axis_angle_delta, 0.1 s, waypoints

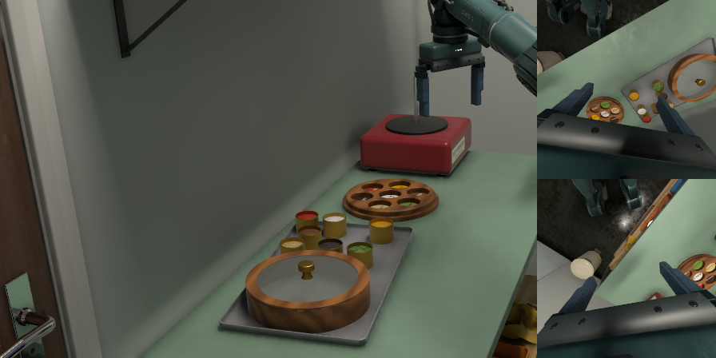R 416 32 290, 0 0 -100, 0 100 0, 110. L 338 409 323, 0 0 -100, 0 100 0, 110. Base. Camera -804 1278 705, 87 -36 -34, -41 -91 -8

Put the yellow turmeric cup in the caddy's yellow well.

right position: 0.0 -0.1 0.0
left position: 0.0 -0.1 0.0; rotation: 0.35 -0.94 0.00 0.1
base: 2.7 1.5 -5.8
